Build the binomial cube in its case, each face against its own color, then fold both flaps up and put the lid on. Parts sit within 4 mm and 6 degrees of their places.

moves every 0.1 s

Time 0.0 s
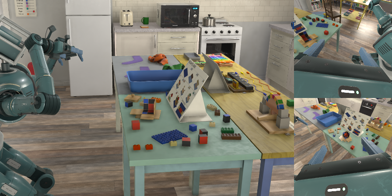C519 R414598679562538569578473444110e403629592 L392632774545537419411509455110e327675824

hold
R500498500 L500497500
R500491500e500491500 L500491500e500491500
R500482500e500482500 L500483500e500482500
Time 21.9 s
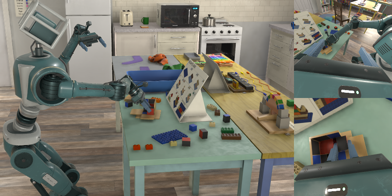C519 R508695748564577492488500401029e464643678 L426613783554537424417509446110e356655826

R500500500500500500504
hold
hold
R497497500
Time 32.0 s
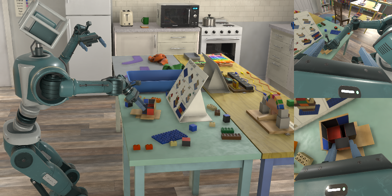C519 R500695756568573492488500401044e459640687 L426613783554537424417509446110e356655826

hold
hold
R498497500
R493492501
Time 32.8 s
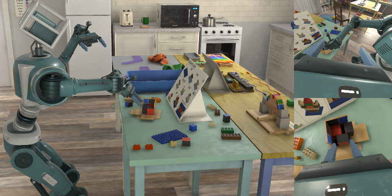C519 R493686757568573492488500401042e460636687 L426613783554537424417509446110e356655826

R489458500
R495458500
R500465500
R501475500
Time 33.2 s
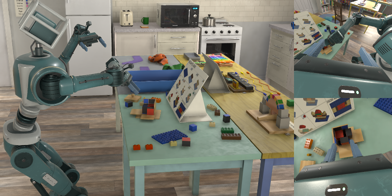C519 R490669757567573492488500401042e460627687 L426613783554537424417509446110e356655826

R501485500
hold
R500499500
hold
hold
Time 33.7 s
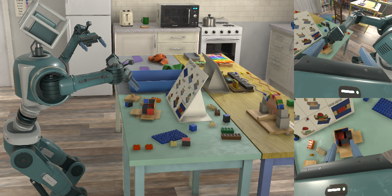C519 R490665757567573492488500401042e460625687 L426613783554537424417509446110e356655826

R500500500 B503501500
B512503500
B525506501
B539508501
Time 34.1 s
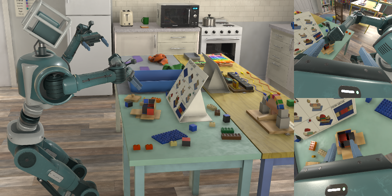C519 R495665761568573492488500401042e464625690 L431613787554537424417510445110e360655829

B551511501
B558512501
B562513502
B563513502
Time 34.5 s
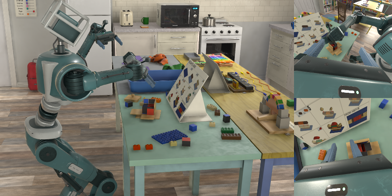C519 R513665774567573492489500401042e484625704 L449613799554537424417509445110e379655842

B561513501
B555512501
B546510501
B535508501
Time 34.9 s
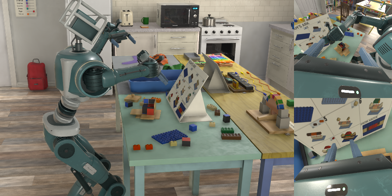C519 R534665789567574492489500401042e503625718 L470613814554537425417509445110e398655855

B522505500
hold
hold
hold
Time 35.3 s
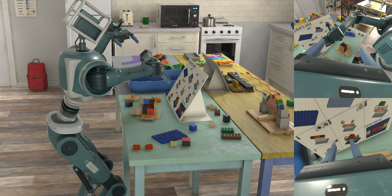C519 R537665791567573493489500401042e508625721 L473613816554537425417509445110e403655859

hold
hold
hold
R500500499
R499503493500498500500
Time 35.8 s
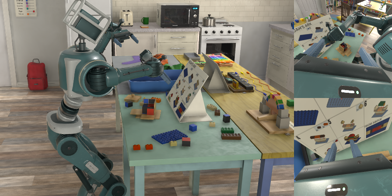C519 R537665791567573493489500401042e508625721 L473613816554537425417509445110e403655859

R498505485500496500500
R498508473500493501500
R498510463500491501500
R500511454500491501500
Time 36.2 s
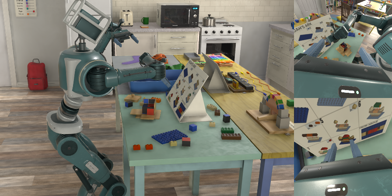C519 R536668781567574499498500400042e514626709 L473613816554537425417509445110e403655859

R501509448500491501500
R504507446499491501500
R507505446499492501500
R509503445499493501500
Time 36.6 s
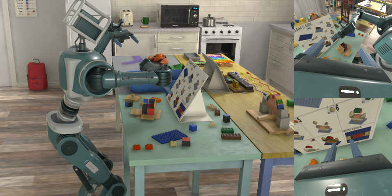C519 R537671762566574507510500400042e520628683 L473613816554537425417509445110e403655859

R511500446500494500500
R512498446500495500500e490497434
R513498447499496500500e485497437
R514498447499496501500e478496437
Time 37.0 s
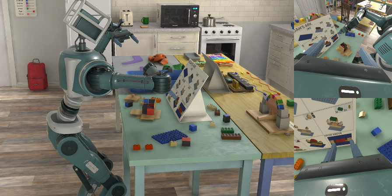C519 R542671737565575513519500402042e516627656 L473613816554537425417509445110e402655859

R516499448500495501500
R521499451500495500500
R528499454499495500500
R536503461499494501500
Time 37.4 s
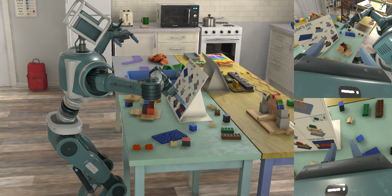C519 R550671716564575517526500404042e503628633 L473613816554537425417509445110e403656859

R544505469500493501500e481500477
R550506479500493500500
R552507489500494500500
R553510499499494500500
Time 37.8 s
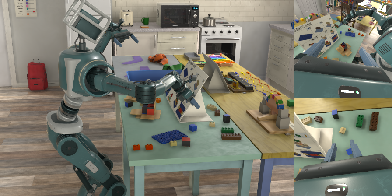C519 R569673706561576523535500406042e500629628 L473613816554537425417509445110e403655859

R555510505499494500500
R554510509500494500500
R554510510500495500500e523501533
R552511514500495500500
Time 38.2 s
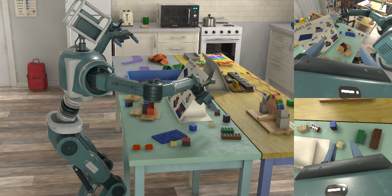C519 R592678707558576528543500410042e508630639 L473613816554537425417509445110e403655859

R548511520500495500500
R529513530500496500500
R511512537
R498509534500499500500
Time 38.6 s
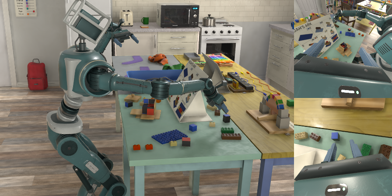C519 R606682718557576531548500412042e516633655 L473613816554537425417509445110e403655859

R495506524
R496504512
hold
R500500500
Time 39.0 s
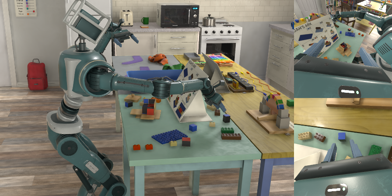C519 R604684724556577531548500412042e517634659 L473613816554537425417509445110e403655859

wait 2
R503505502500500500512
R507511504
R511518508500499500500
R514521510
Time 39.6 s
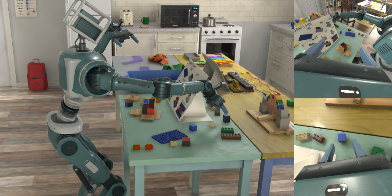C519 R607688726556577531548500413054e518636663 L473613816554537425417509445110e403655859

R514523510500499500500
R514520508
R511516506
R508511505
